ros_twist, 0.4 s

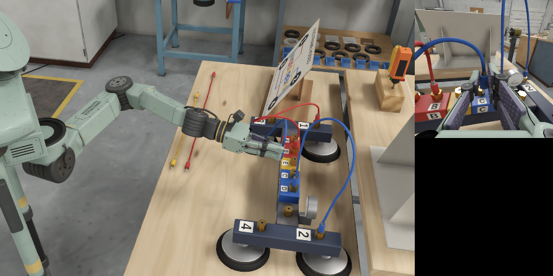R 807 -287 216, 70 -70 -11, -70 -71 3, 13. Base. Camera 208 -1067 1023, 34 70 -62, 90 -43 1

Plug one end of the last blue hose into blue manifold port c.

twist: {linear: {x: 0.079, y: -0.062, z: -0.046}, angular: {x: 0.00, y: -0.05, z: -0.03}}
gripper: {position: 0.000}
cmd_vel: {linear: {x: 0.000, y: 0.000}, angular: {z: 0.000}}
